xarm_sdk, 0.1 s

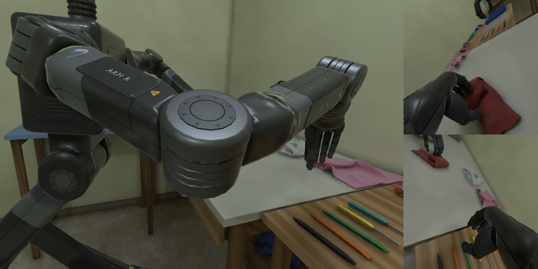R 570 -179 942, 0 0 -100, 53 85 0, 37, tips 15 21 124, 21 73 125, 4 73 125, -12 73 122, -28 75 109. L 448 296 847, 21 -18 -96, -72 64 -28, 42, tips 15 -18 124, 21 -75 125, 4 -75 125, -13 -76 122, -28 -78 109. Base. Camera 235 -663 1139, 13 96 -26, 99 -12 4
right.set_servo_cartesian([569.6, -179.5, 941.5, -179.9, -0.1, 148.0])
right.set_gripper_position(328)
right.move_thumb(15.3, 20.8, 124.1)
right.move_index(21.0, 72.9, 124.9)
right.move_middle(4.0, 72.6, 124.8)
right.move_ring(-12.3, 72.8, 121.6)
right.move_little(-27.5, 75.1, 109.0)
left.set_servo_cartesian([447.9, 296.4, 847.1, -164.0, 0.2, -131.4])
left.set_gripper_position(371)
left.move_thumb(15.2, -18.3, 124.2)
left.move_index(20.9, -74.9, 125.0)
left.move_middle(4.5, -75.4, 125.5)
left.move_ring(-12.6, -75.6, 121.5)
left.move_little(-27.6, -78.0, 109.0)
base.move(0.0, 0.0, 0.0)

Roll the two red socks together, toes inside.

right.set_servo_cartesian([569.8, -179.5, 942.1, -180.0, -0.2, 148.0])
right.set_gripper_position(329)
right.move_thumb(15.3, 20.9, 124.1)
right.move_index(21.0, 73.0, 124.9)
right.move_middle(4.4, 71.8, 124.6)
right.move_ring(-12.0, 72.3, 121.2)
right.move_little(-27.3, 75.5, 109.4)
left.set_servo_cartesian([447.3, 298.9, 851.8, -170.8, -0.1, -134.2])
left.set_gripper_position(375)
left.move_thumb(15.1, -17.9, 124.3)
left.move_index(20.9, -75.7, 125.5)
left.move_middle(4.5, -75.6, 125.5)
left.move_ring(-12.6, -74.8, 121.3)
left.move_little(-27.5, -78.1, 108.9)
base.move(-0.2, 0.1, 0.0)
